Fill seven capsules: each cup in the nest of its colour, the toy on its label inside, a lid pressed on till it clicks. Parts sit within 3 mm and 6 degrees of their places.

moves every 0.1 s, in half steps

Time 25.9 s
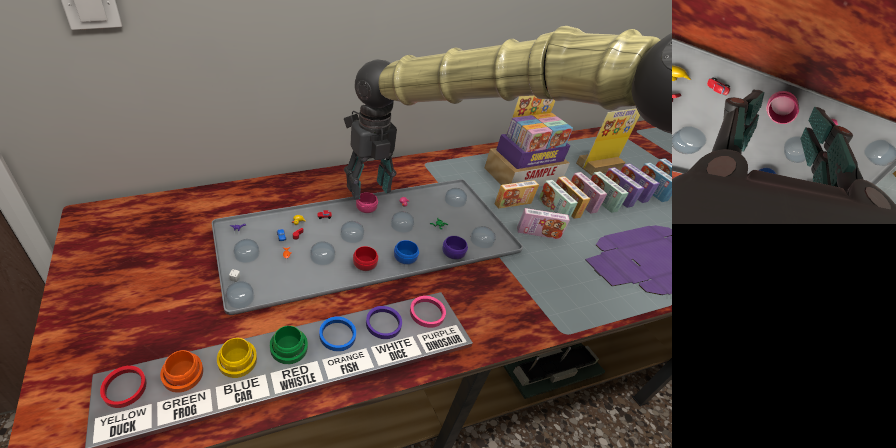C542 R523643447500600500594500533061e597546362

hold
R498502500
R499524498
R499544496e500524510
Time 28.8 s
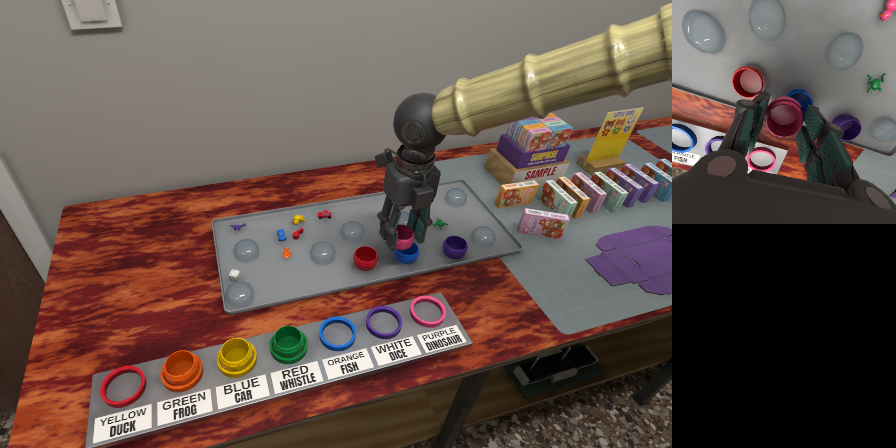C542 R536638400500600501594500533046e624520345

R530500402e539468466
R530502402e535468465
R529506406e530472470
R525512413e525478475
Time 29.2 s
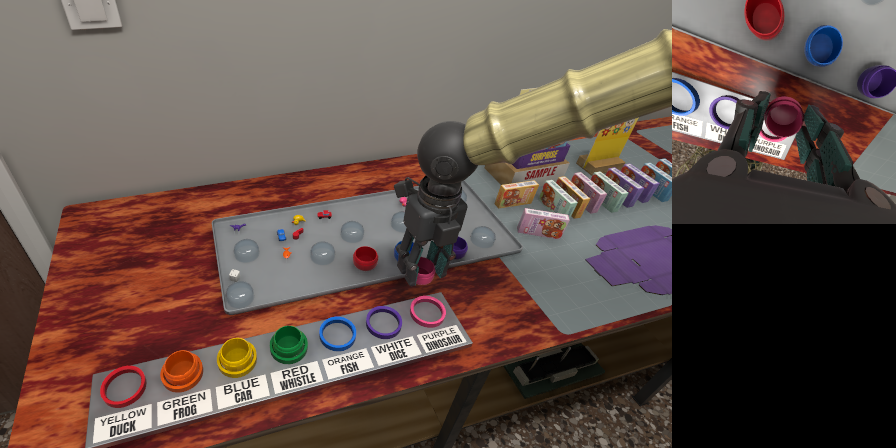C542 R542639379500600501594500533046e632513338

R519520439
R509522463
R502514484
R501506496
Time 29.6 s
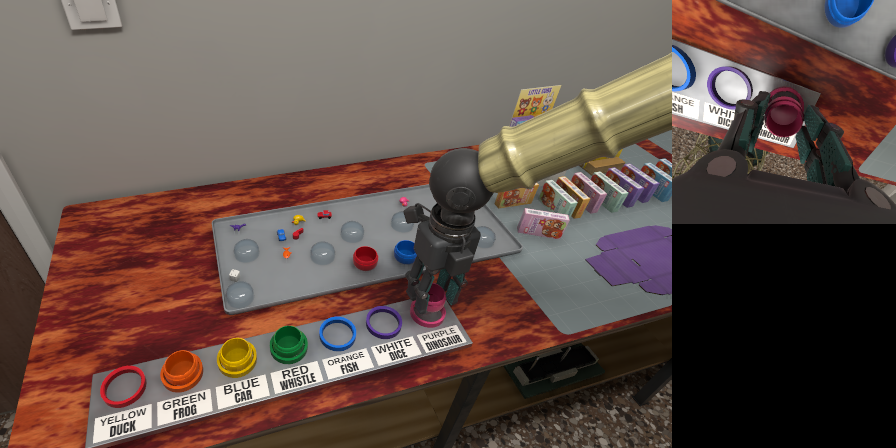C542 R544643370500600500594500533046e632511336

hold
hold
R500518500
R502534500
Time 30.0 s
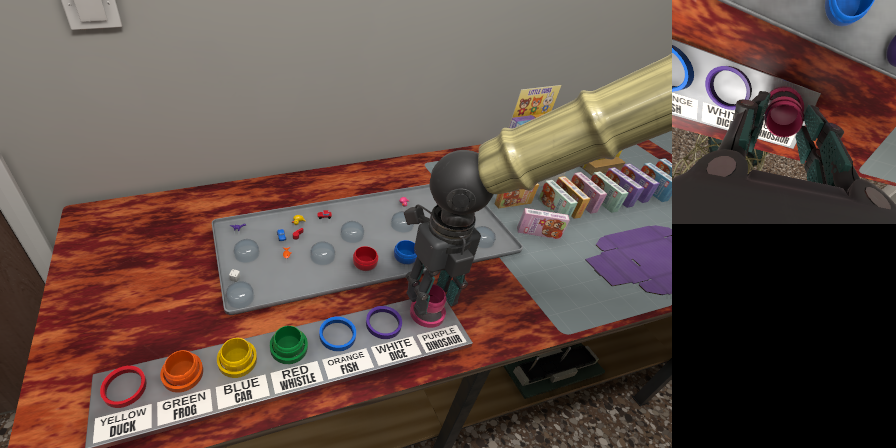C542 R545644370500600500594500533046e632512337

R500532500e492514515
R500520500500500500514
R500510498
hold
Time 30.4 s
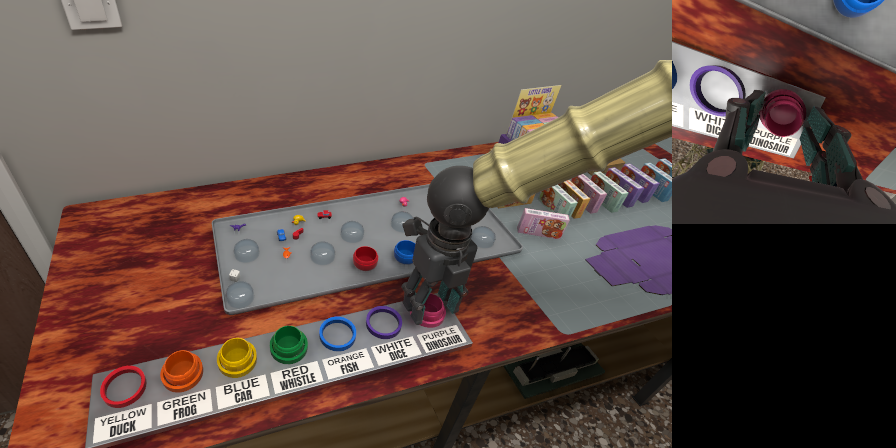C542 R545650370500600500594500533060e630514339

hold
hold
R500500500
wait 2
R507472514
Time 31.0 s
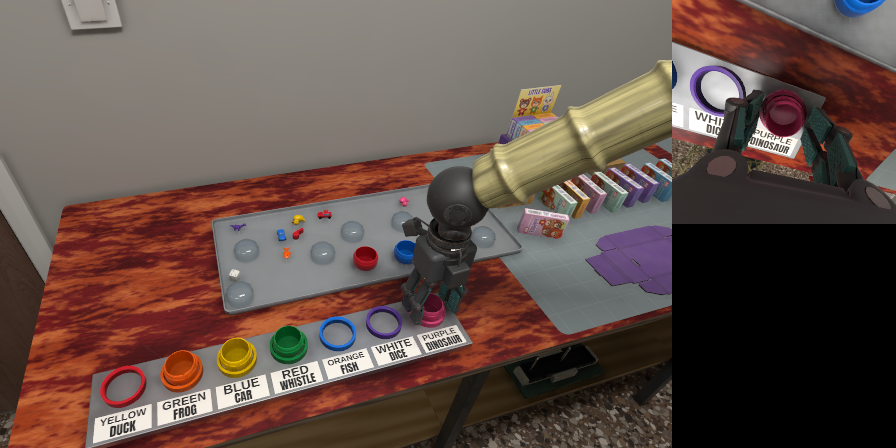C542 R545649370501600500594500533060e630514339

R515448532
R531456561e546510490
R541480586e544528504
R548496600e536534513
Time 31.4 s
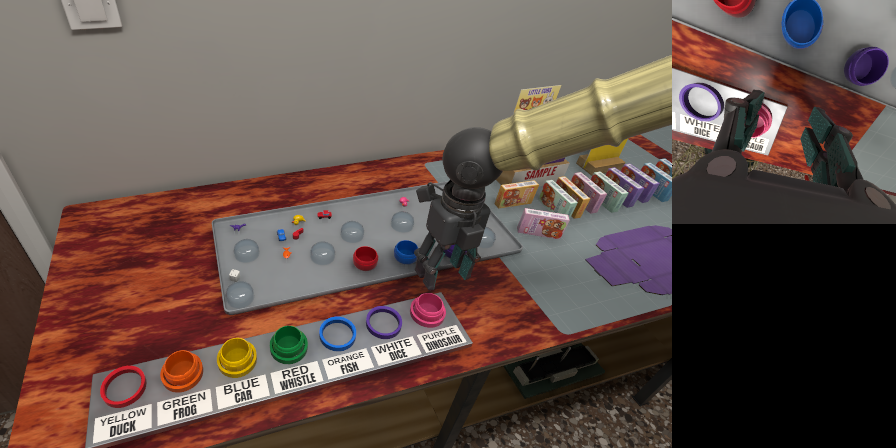C542 R553641385500600500594500533060e639516337

R548500600e529534515
R547502598e522534518
R546502593e517532516
R538506575
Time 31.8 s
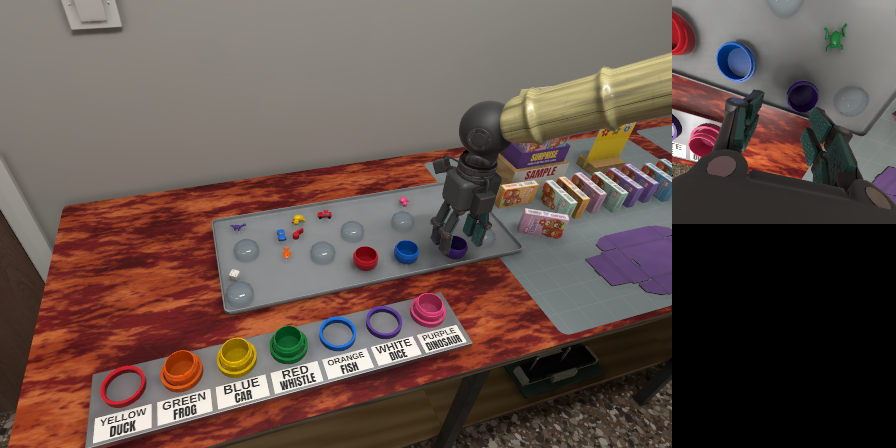C542 R563642406500600499594500533060e644524341

R526508554
R512506526
hold
R498498500
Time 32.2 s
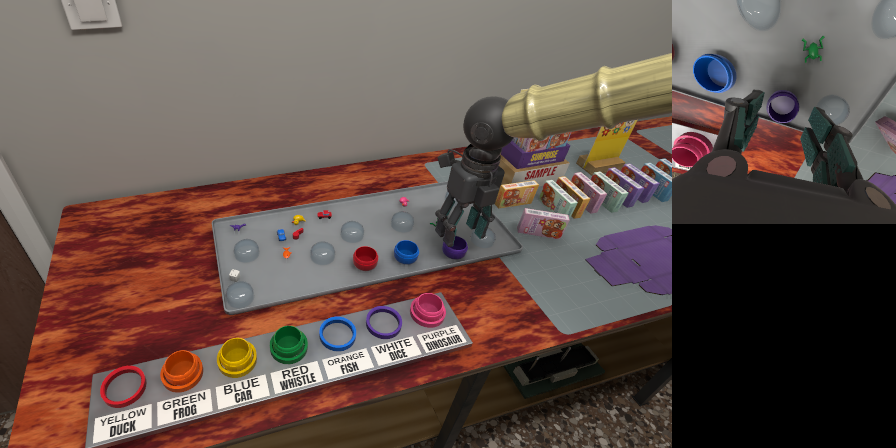C542 R566643411500600500594500533060e645527342

R498498500
hold
hold
R499524498
R497548497
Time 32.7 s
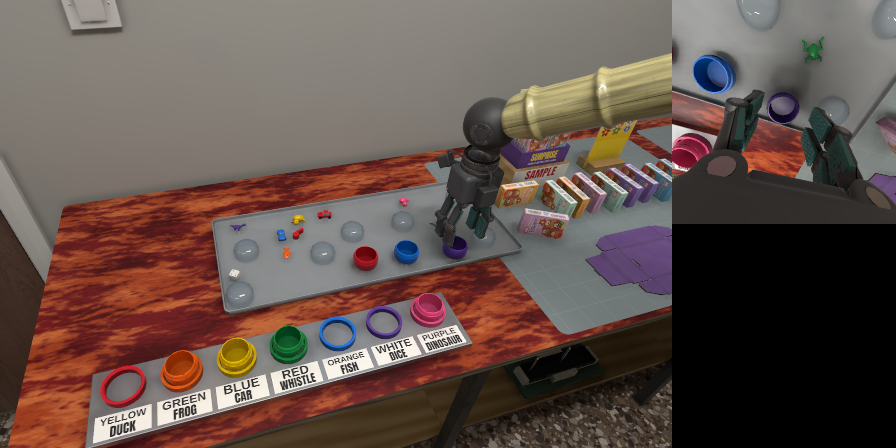C542 R566645411500600500594500533060e644527343

R498546500e494522515
R500530500
R500512498
hold
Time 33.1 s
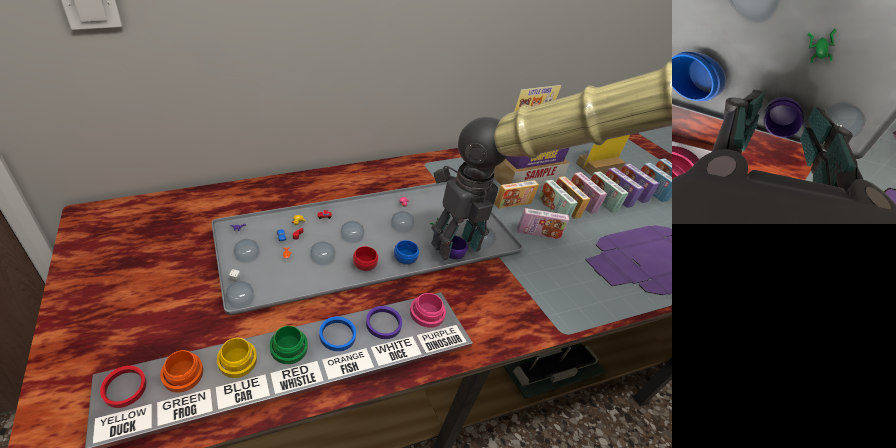C542 R566652411500600500594500533060e643530345

hold
R500500500500500500484
hold
hold
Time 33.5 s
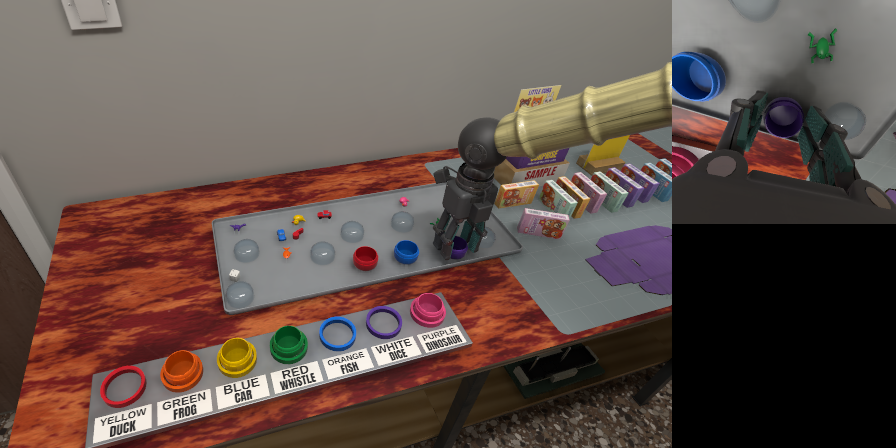C542 R566652411500600500594500533048e643530345

hold
hold
R498500500500500500497
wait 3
R497464495
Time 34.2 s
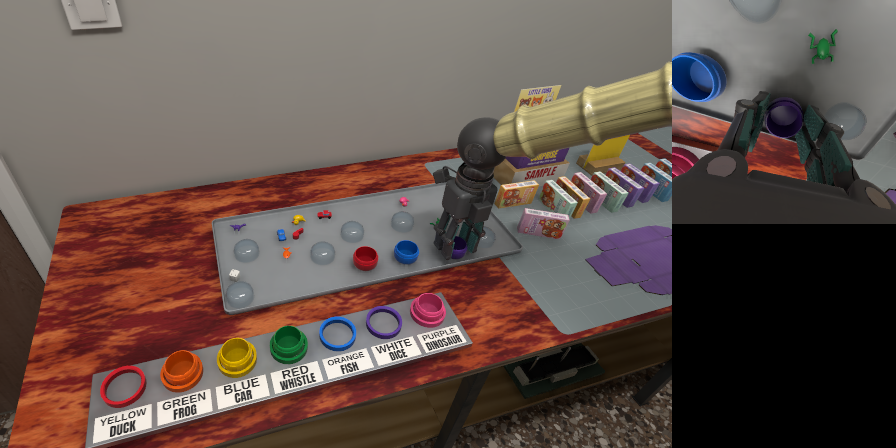C542 R565652411500600500594500533047e643530346

R489432485
R467432459e500462475
R444454435500500500500e486464482
R432478424e470464489
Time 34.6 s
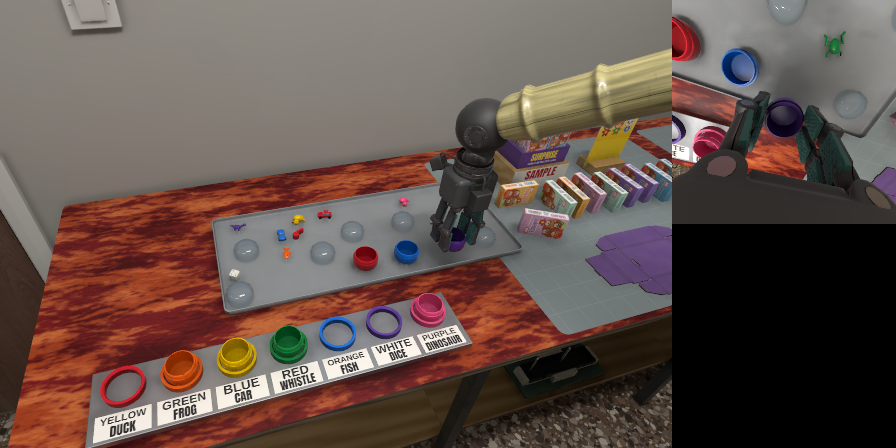C542 R559640403500600500594500533047e642522341

R430490422e459466492
R431498418e454470495
R428500415e450472494
R429500417e448472496
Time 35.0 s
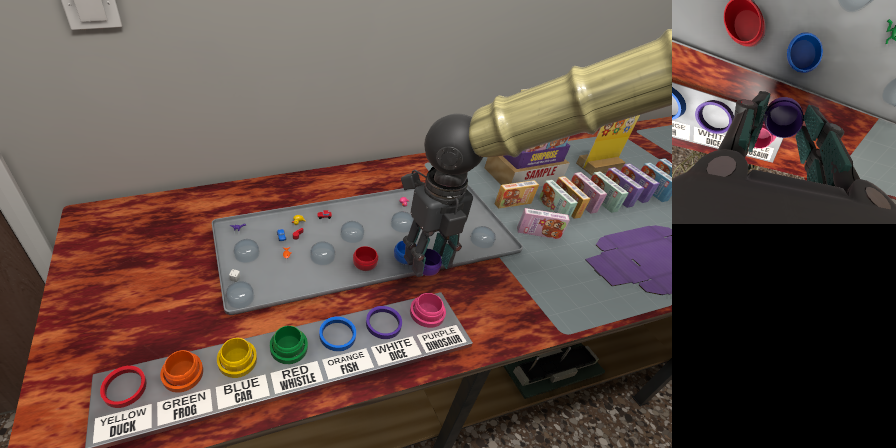C542 R543639385500600500594500533047e632515339

R429500419e444474495
R433504420e441476496
R438510425e441482498
R453518448e452492503
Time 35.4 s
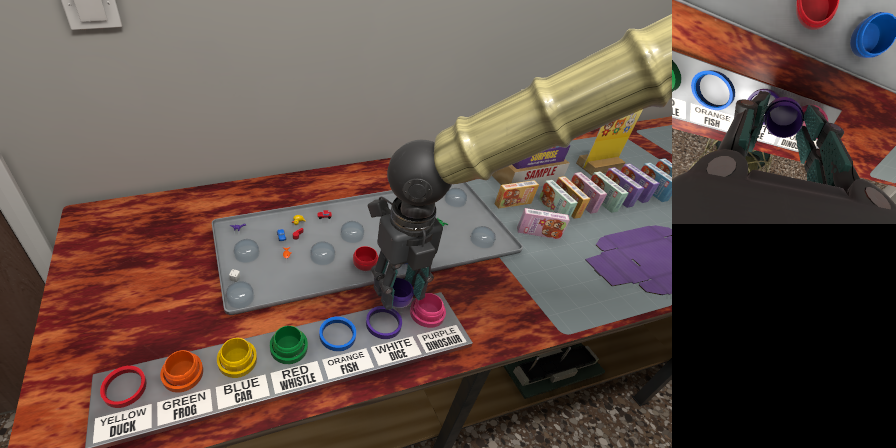C542 R528640368501600500594499533047e618509338

R473524469
R489516487
hold
hold
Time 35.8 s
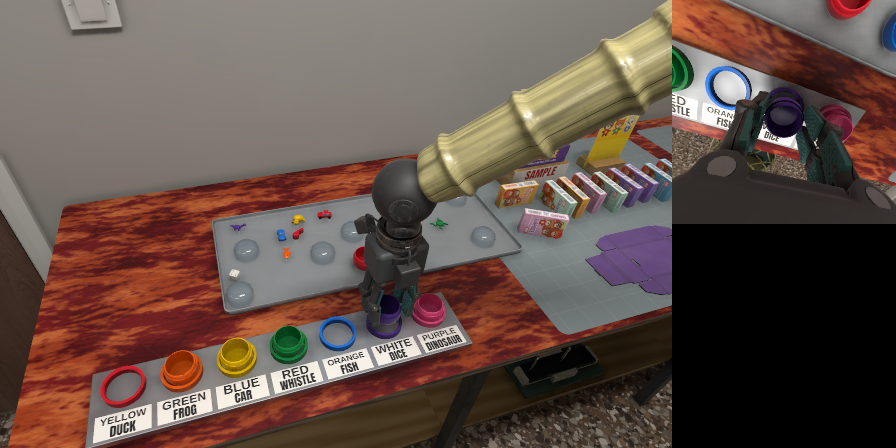C542 R524643364500600500594500533047e613509339

R500500500
hold
hold
R500518500
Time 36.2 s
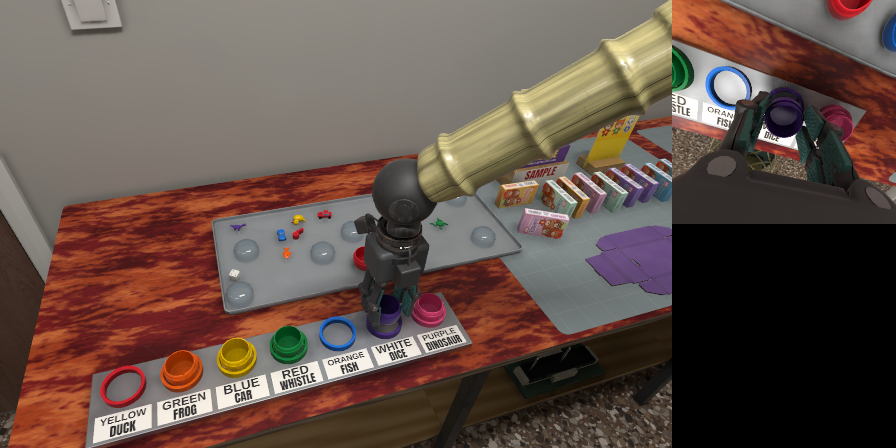C542 R524643364500600500594500533047e613509339

R500534500
R498534500
R498520500500500500514
R500508500
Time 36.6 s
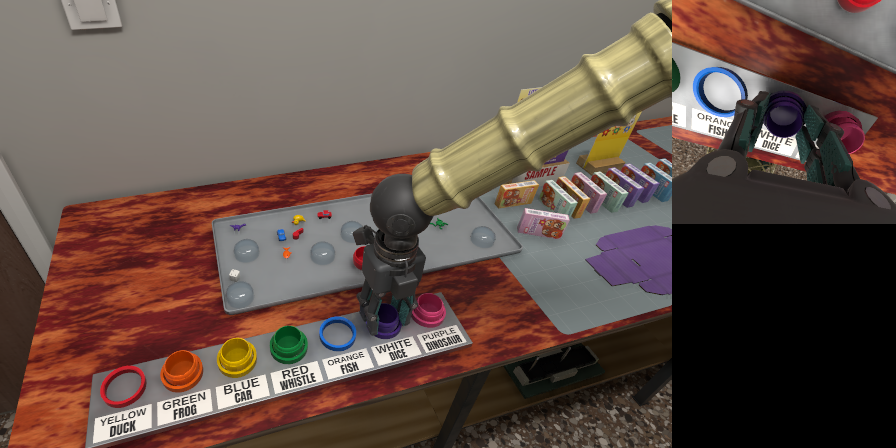C542 R524650364500600500594500533047e610511341

hold
hold
hold
hold
R505472514e526498496
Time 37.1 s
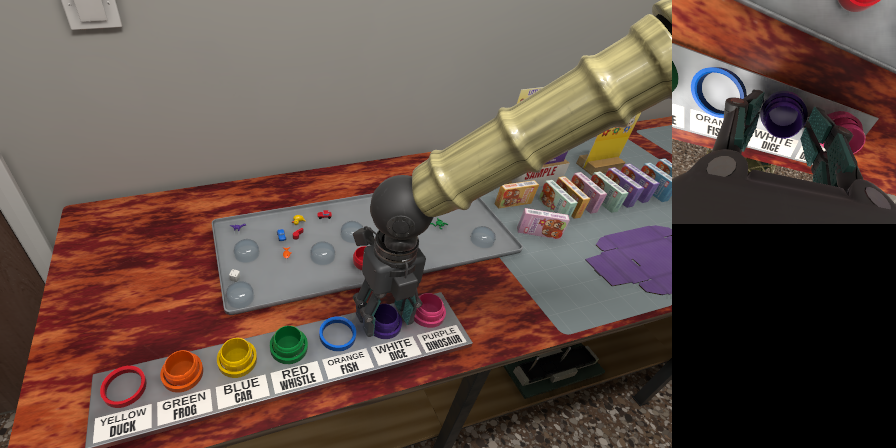C542 R524650364500600500594500533061e610511341

R511448533e543496492
R522456563e546506499
R530480588e542524512
R535496601e537534519
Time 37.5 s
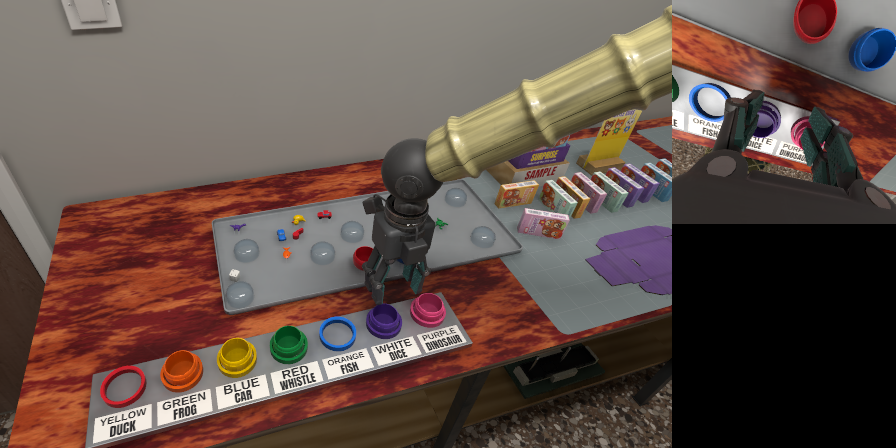C542 R529642377500600500594500533061e619514341

R536500605e528534521
R535500601e522534522
R532502596e516534520
R526508578e510530517
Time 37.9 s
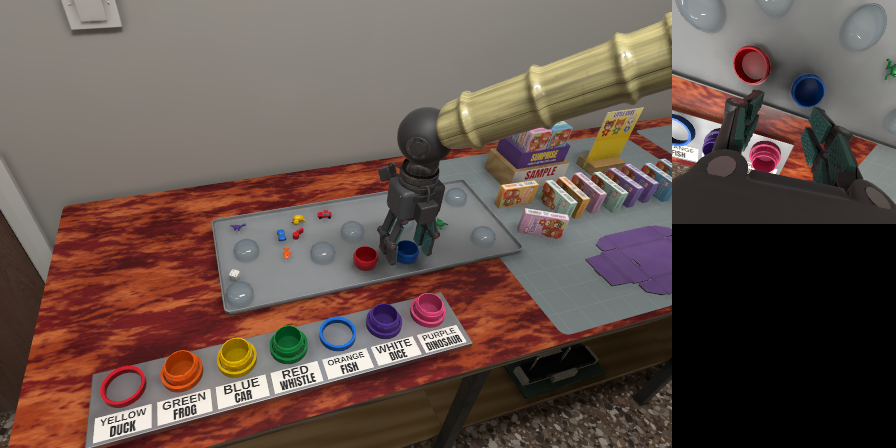C542 R537642399500600499594500533061e625522346

R519508556
R510504527
R501500506
hold
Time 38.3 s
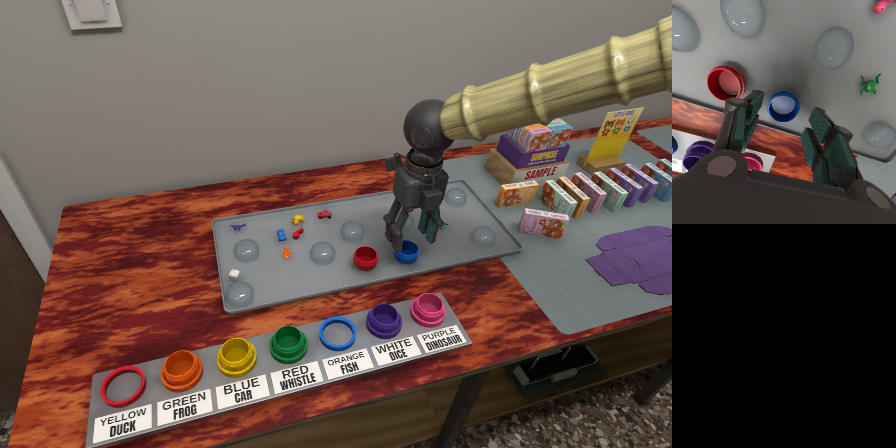C542 R540643407500600499594500533061e625525348

hold
R498524500
R498546500
R498546500
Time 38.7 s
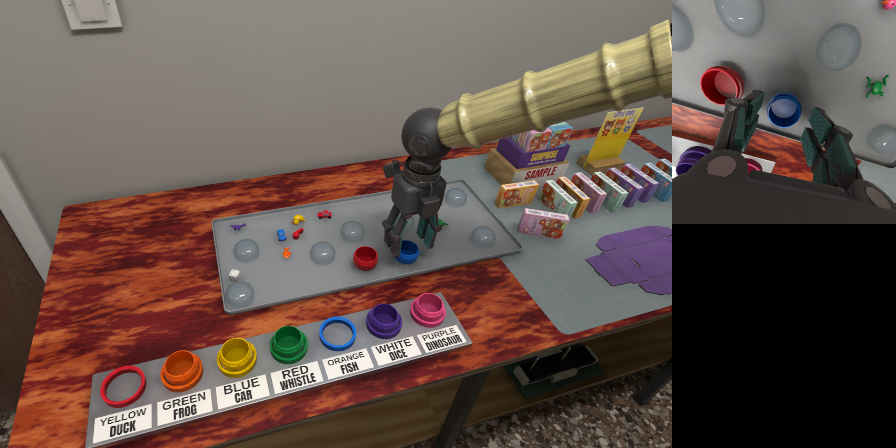C542 R540648407500600500594500533061e623526350

R499530498e498516510
R499512498
hold
hold
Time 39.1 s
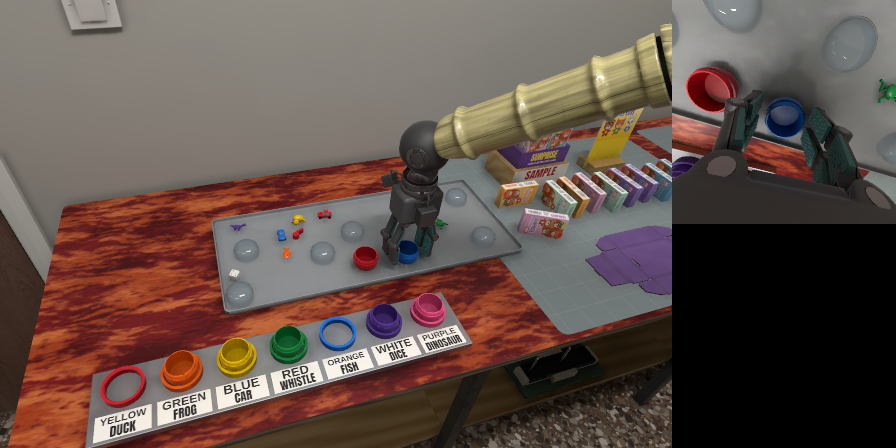C542 R540652407500600500594500533061e623529351

R500500498500500500484
hold
R500500500
hold
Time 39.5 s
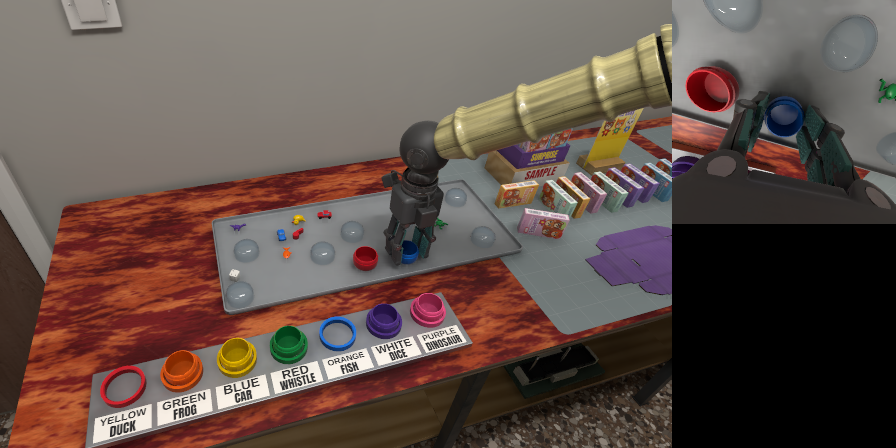C542 R540652407500600500594500533047e623529351

hold
R500500500500500500496
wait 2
R495466495
R489434485
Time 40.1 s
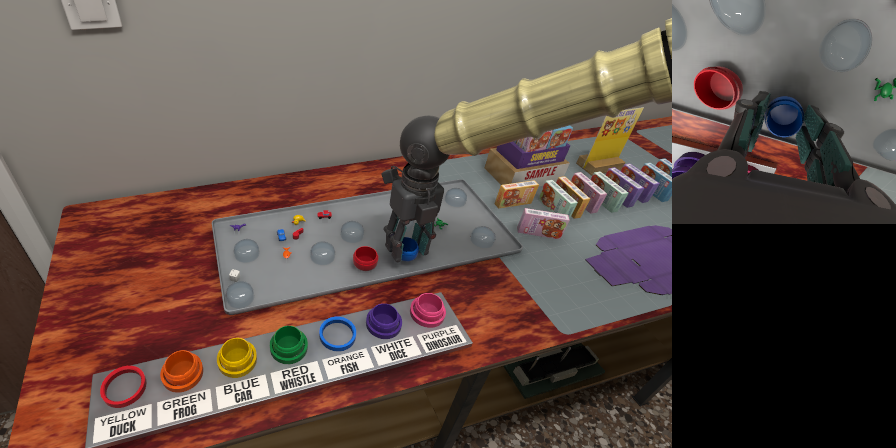C542 R539647406500600500594500533047e623527350

R471432458e500460475
R454454433e485462478
R443478422e467464482
R438490415500500500500e460468486
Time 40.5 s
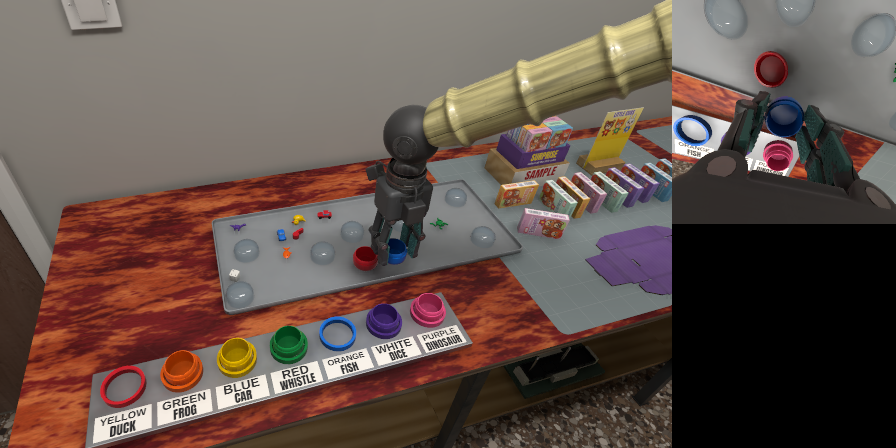C542 R529639392500600500594500533047e620518345

R441496414e456472487
R440500414e452474486
R438500415e448476485
R438500415e446476485
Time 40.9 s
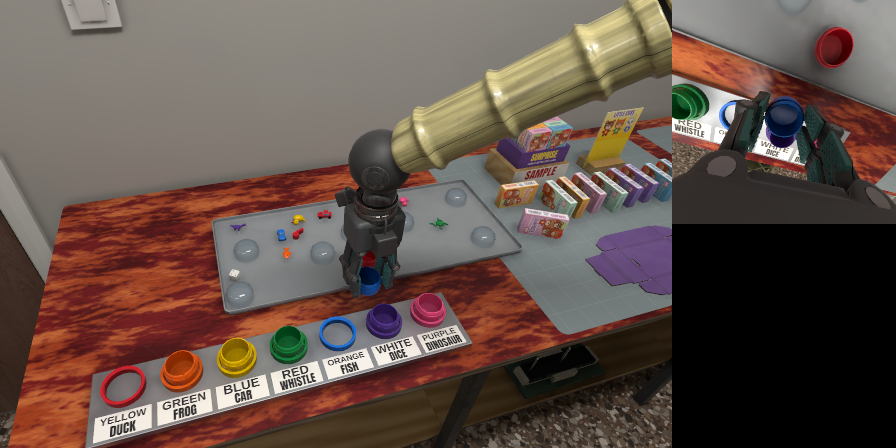C542 R515639373500600501594499533047e609512342

R442504416e444480486
R447512421e443484490
R462518446e454494495
R477522468e469502501
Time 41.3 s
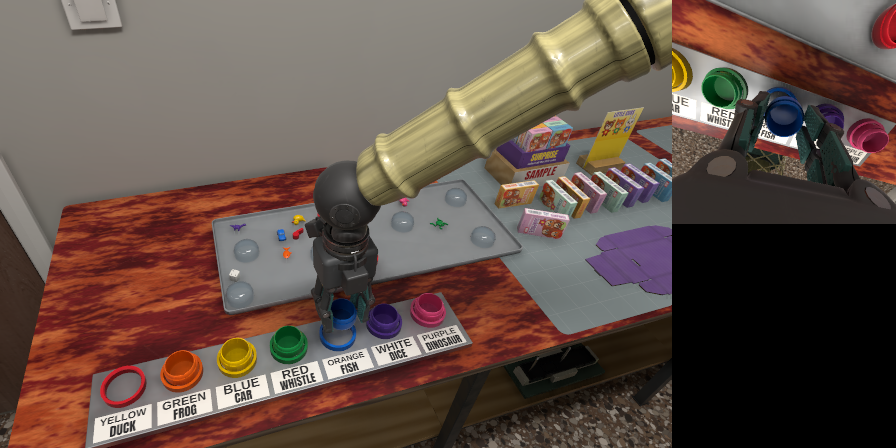C542 R505642358500600501594499533047e596508339

R491516487
hold
hold
hold
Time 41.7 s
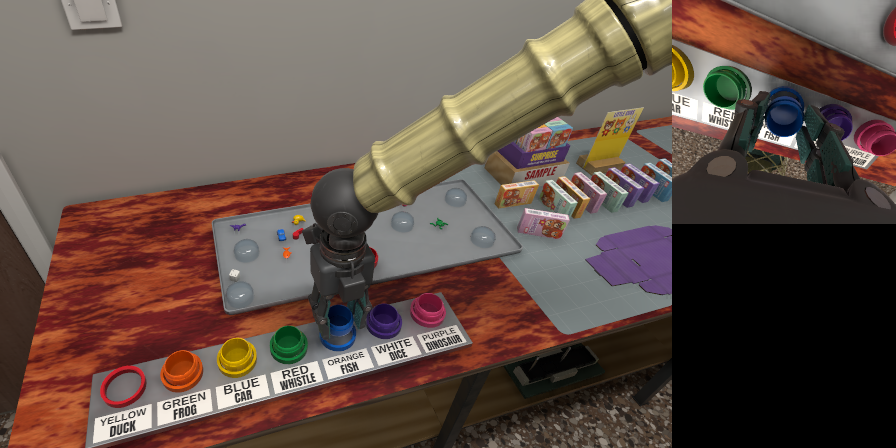C542 R504643358500600500594500533047e594509340

R498516500
R498534500
R500534500
R502520500500500500514
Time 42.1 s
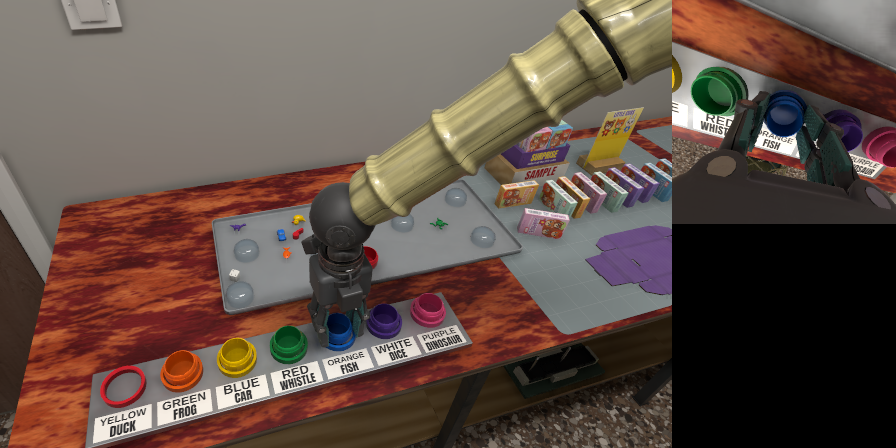C542 R504649358500600500594500533047e591511341

R500508498
hold
hold
R500500500
hold
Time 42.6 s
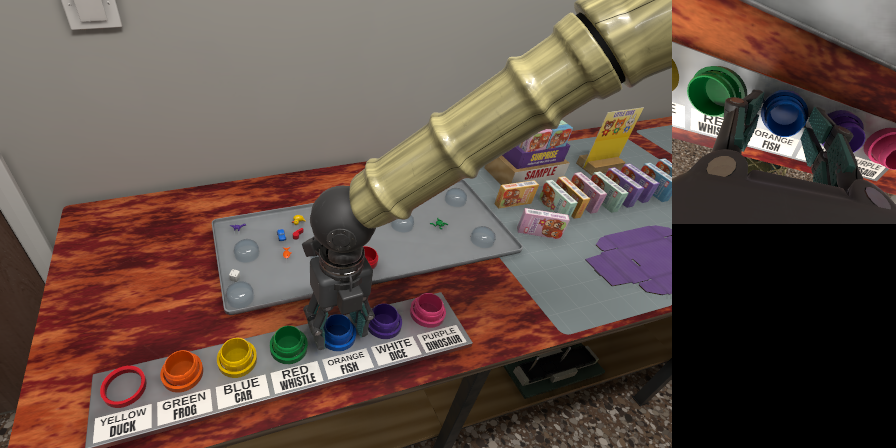C542 R504650357500600500594500533061e591511341

hold
R505472515e525496500
R510448535e546494499
R521454567e550506506
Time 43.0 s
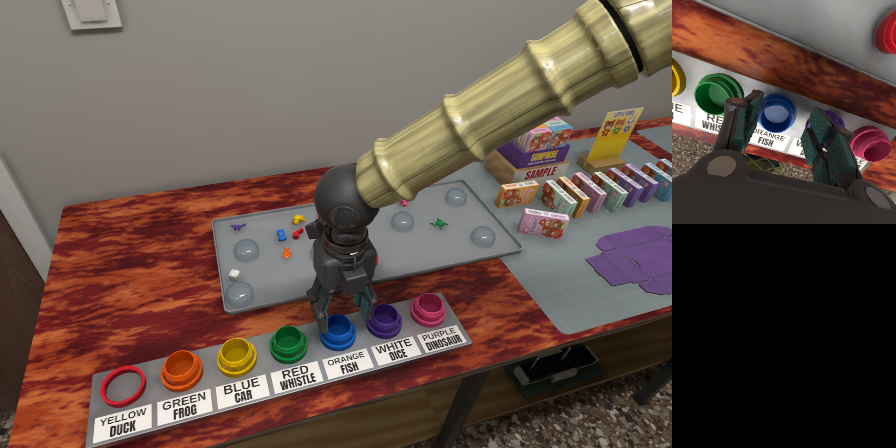C542 R506643363500600500594500533061e596510341

R529480591e545524519
R532496606e541534526
R534500607e533536526
R533500604e527536525
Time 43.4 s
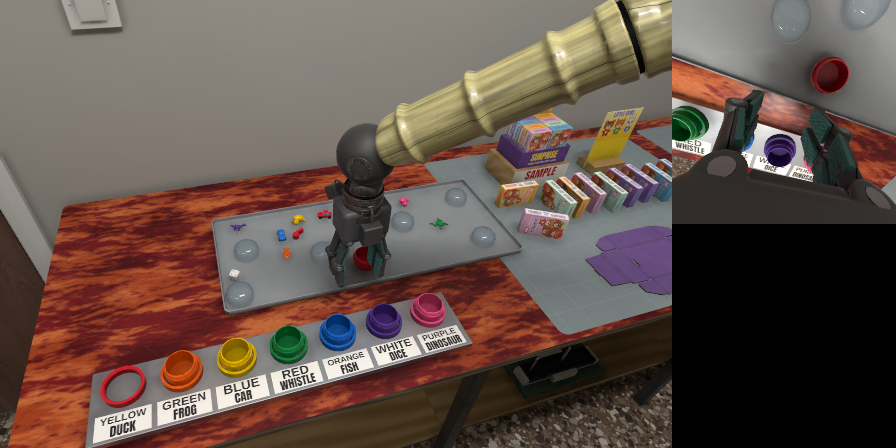C542 R514641386500600499594500533061e605517346

R530502600e521536524
R524508580e512528517
R518508556e505522514
R508504527
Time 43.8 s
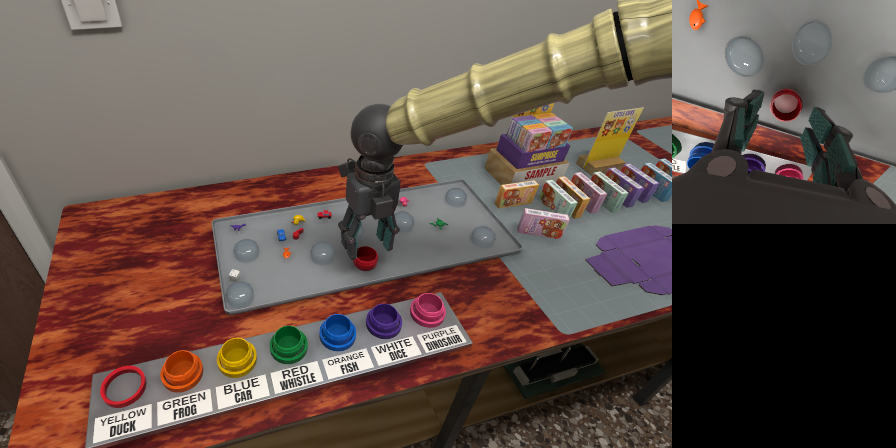C542 R519643402500600499594500533061e609524350

hold
R500500500
hold
R498504500
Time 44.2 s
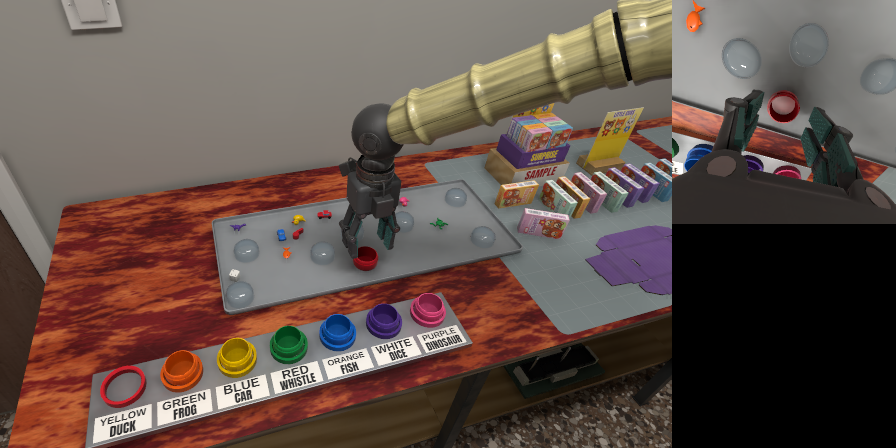C542 R519643402500600500594500533061e609524351

R498524500
R498544500
R498544500
R500530500
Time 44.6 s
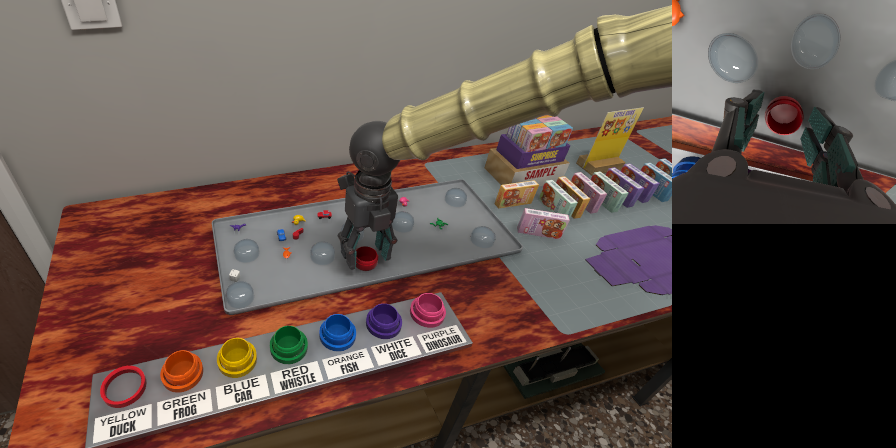C542 R519651402500600500594500533061e606527353

R500512498
hold
hold
R500500500500500500484
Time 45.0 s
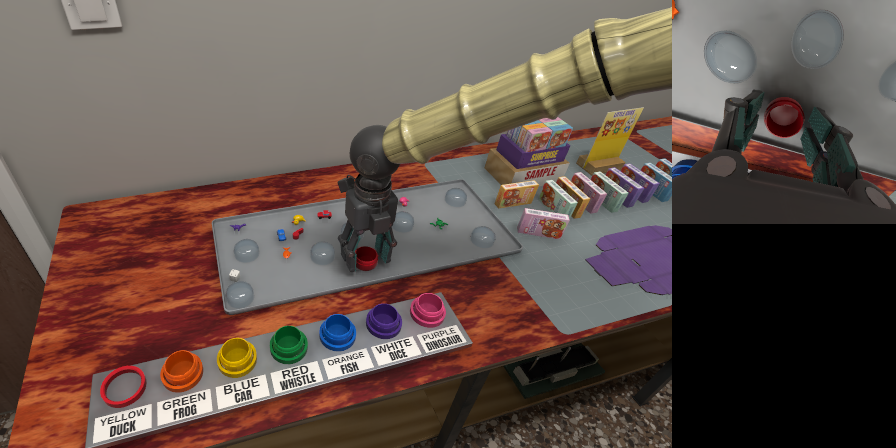C542 R519652402500600500594500533061e605528353

Re505506503
hold
R498500500500500500496
hold
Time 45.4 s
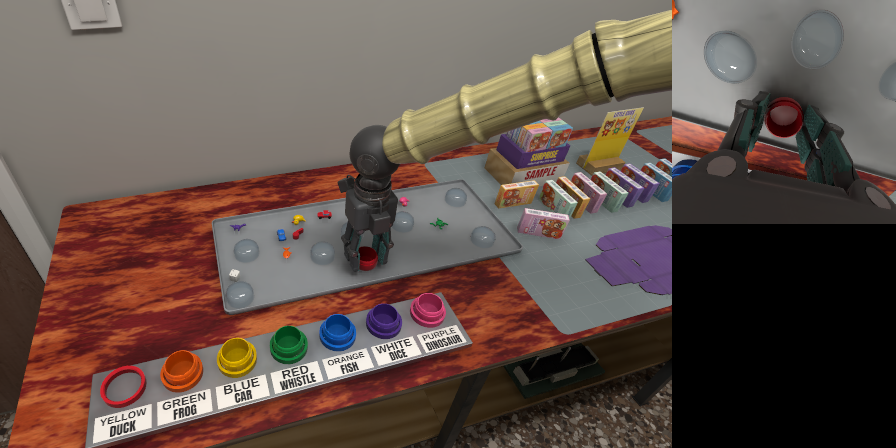C542 R519652402500600500594500533047e606528353

hold
hold
R497466497500498500500
R488436491500492500500
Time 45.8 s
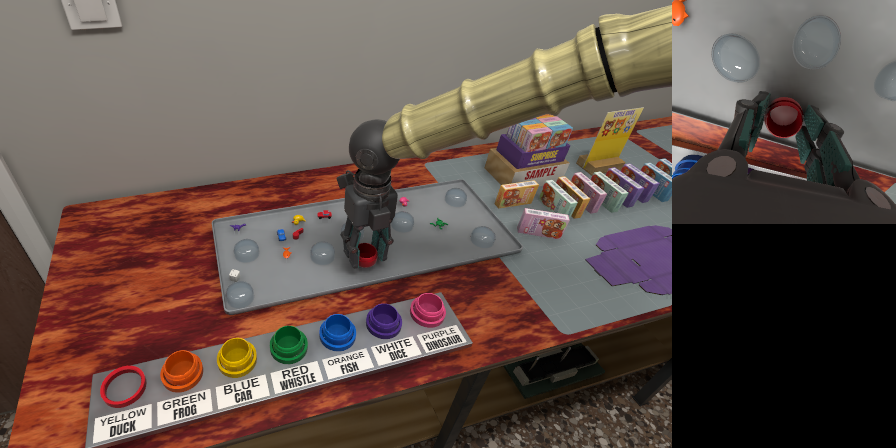C542 R518647402500600500594500535046e606527352

R462434470500486500500e494472482
R437452452500484500500e472478487
R421476444500482500500e452486493
R416490439500480500500e441492496
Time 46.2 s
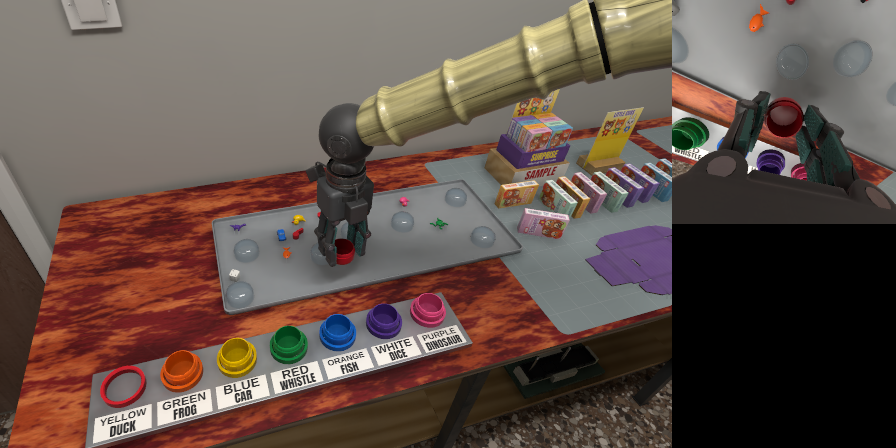C542 R504639391500600500588500547046e601522349

R416498437500480500500e437496497
R416500439500482500500e437498495
R416500439500482500500e435502495
R416500439500480500500e436504493
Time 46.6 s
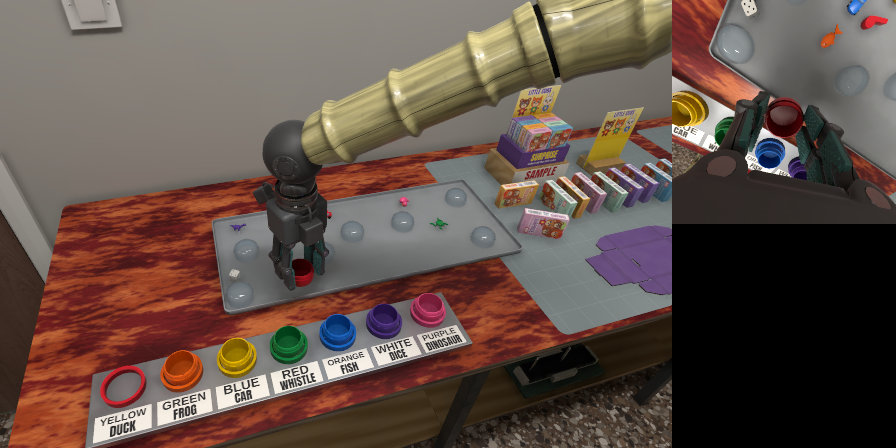C542 R485638378501600501581499559046e586521349

R416500439500480502500e434504492
R418500437500482502500e434504490
R418500437500482500500e432508490
R416500437498480500500
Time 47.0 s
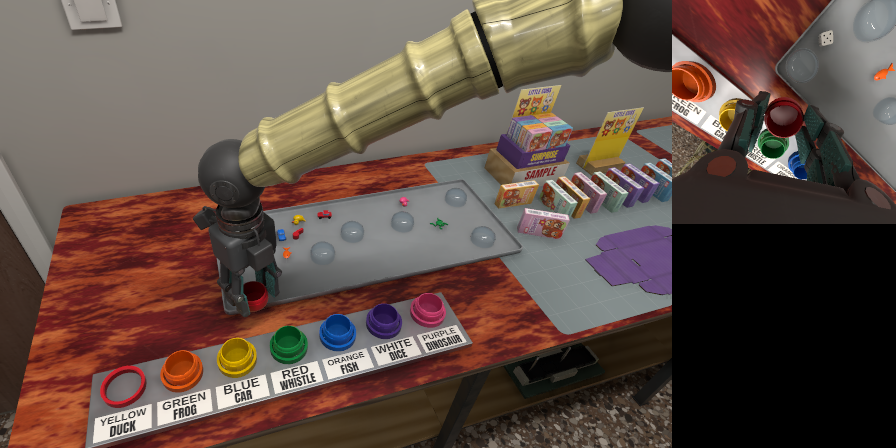C542 R467639364501600501571499570046e571522346

R416500439498480501500
R418500439500482502500e434512484
R418498439501482502500e432516484
R416500437500480500500e430516481
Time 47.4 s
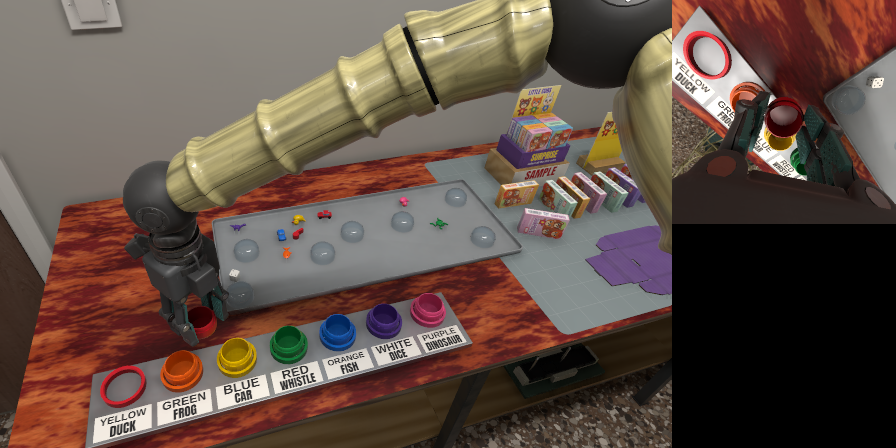C542 R448638351500600500560500580046e556525343

R416500439500480500500e429518479
R416502439500482502500e429520477
R420506440500482502500e432522475
R427512445500482500500e436526476
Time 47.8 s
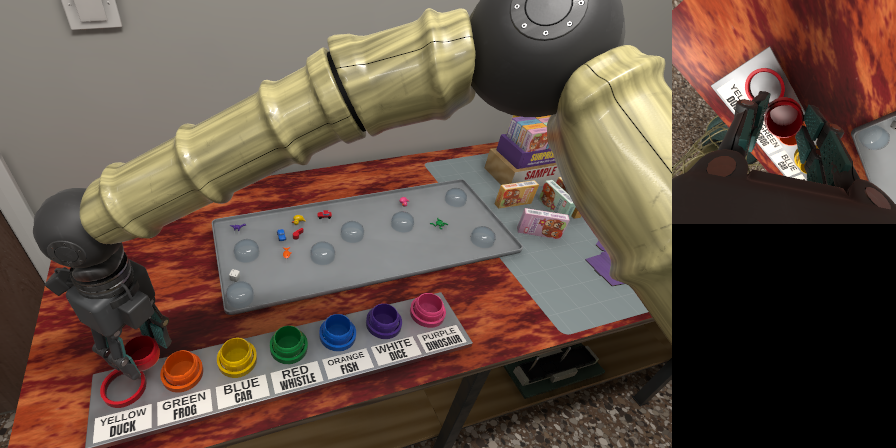C542 R430639338500600500548500588046e539529338

R448520461500486500500e452526484
R471522477500492502500e471520493
R490514491500496502500e488510499
R499504498e498504501
